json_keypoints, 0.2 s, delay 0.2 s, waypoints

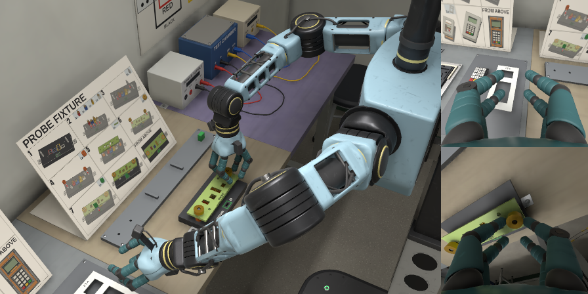R 409 94 66, -12 7 -99, -46 -89 0, 25, tips 19 -20 131, 19 21 131, -19 18 131, -19 -18 131. L 459 491 111, 80 15 -58, 18 -98 0, 32, tips 19 24 131, 19 -24 131, -19 -24 131, -19 24 131. Base. Camera -65 999 1080, 36 -65 -67, -87 -49 0
{"right": {"points": [424.2, 86.0, 184.9, 419.7, 114.0, 66.1, 398.8, 73.9, 66.1], "thumb": [18.8, -20.2, 131.1], "index": [18.6, 21.2, 131.4], "middle": [-18.6, 17.8, 130.9], "ring": [-18.6, -17.7, 131.0]}, "left": {"points": [362.0, 473.7, 180.1, 463.1, 465.5, 110.9, 453.9, 516.9, 111.1], "thumb": [18.8, 24.3, 131.3], "index": [18.6, -24.2, 131.0], "middle": [-18.6, -24.1, 131.0], "ring": [-18.6, 24.1, 131.0]}, "base": [0.0, 0.0, 0.000]}

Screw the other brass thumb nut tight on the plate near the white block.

{"right": {"points": [425.1, 86.1, 183.2, 425.7, 106.7, 64.4, 405.7, 93.5, 64.4], "thumb": [18.8, 8.6, 116.6], "index": [18.6, -19.2, 107.1], "middle": [-18.6, -19.0, 107.8], "ring": [-18.6, 19.5, 107.9]}, "left": {"points": [362.1, 473.5, 180.3, 463.3, 464.9, 111.1, 453.9, 517.0, 111.2], "thumb": [18.7, 24.6, 131.4], "index": [18.6, -24.6, 131.0], "middle": [-18.6, -23.4, 130.9], "ring": [-18.6, 23.7, 130.9]}, "base": [-0.3, -0.7, -0.001]}
